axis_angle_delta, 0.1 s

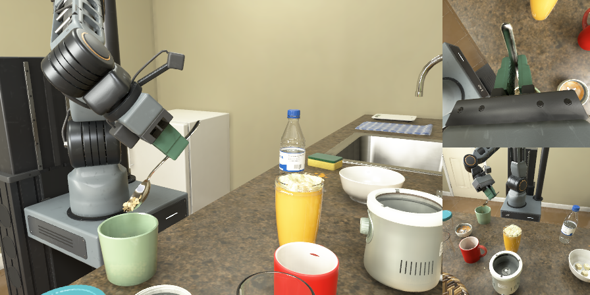R 386 -88 204, 32 63 -71, 90 -44 1, 10. Camera 761 -513 336, -54 81 -24, 83 55 -1

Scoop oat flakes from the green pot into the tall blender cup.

position: -0.7 -1.3 1.2; rotation: 0.88 -0.47 0.04 11.3; gripper: 0.0
